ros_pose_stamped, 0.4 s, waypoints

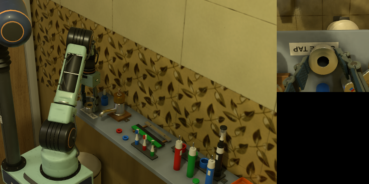R 463 336 30, 0 0 -100, -15 99 0, 58. Base. Camera -740 -1078 1181, 64 58 -50, 69 -73 3
pose: {position: {x: 0.4633, y: 0.3355, z: 0.0303}, orientation: {x: 0.077, y: -0.997, z: -0.001, w: 0.002}}
gripper: {position: 0.0577}
base: {forward: 0.0000, left: 0.0000, turn_left: 0.000}

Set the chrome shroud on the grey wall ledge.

pose: {position: {x: 0.4633, y: 0.3354, z: 0.0293}, orientation: {x: 0.081, y: -0.997, z: -0.001, w: 0.002}}
gripper: {position: 0.0748}
